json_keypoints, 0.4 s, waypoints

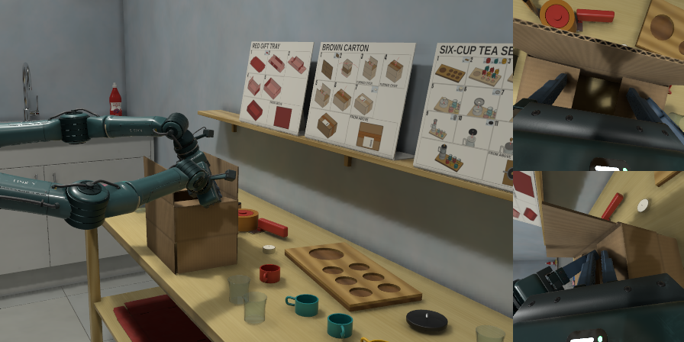R 714 39 206, 53 72 -44, 16 -60 -79, 12. L 714 131 202, 46 9 -88, 14 -99 -3, 110. Base. Camera 286 -1507 616, 33 92 -21, 94 -33 1
{"right": {"points": [650.6, -47.7, 258.8, 711.8, 48.7, 218.7, 717.0, 29.4, 193.3]}, "left": {"points": [658.8, 120.2, 308.3, 722.9, 66.5, 200.5, 704.7, 195.0, 203.8]}, "base": [0.0, 0.0, 0.000]}

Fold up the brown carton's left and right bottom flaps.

{"right": {"points": [640.2, -62.0, 267.3, 701.3, 34.6, 227.2, 708.6, 14.2, 202.6]}, "left": {"points": [660.1, 121.6, 307.0, 724.2, 66.8, 199.7, 706.3, 195.6, 202.0]}, "base": [0.0, 0.1, 0.000]}
